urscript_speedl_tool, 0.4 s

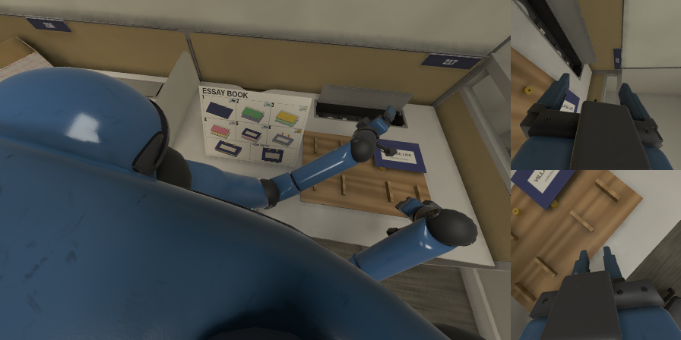R 502 570 121, 40 85 34, 65 0 -76, 29. L 452 495 441, 61 24 75, 38 -92 -1, 94. Base. Head 32 65. Camera 1457, 0 91 42, 100 0 0

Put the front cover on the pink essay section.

speedl(in_tool([0.000, 0.000, 0.000, 0.00, 0.00, 0.00]), a=5) # right
rq_move(176) # right
speedl(in_tool([-0.199, -0.122, 0.027, -0.17, -0.29, -0.08]), a=5) # left
rq_move(0) # left
set_base([0.000, 0.000, 0.000])
set_head([0.00, 0.00])
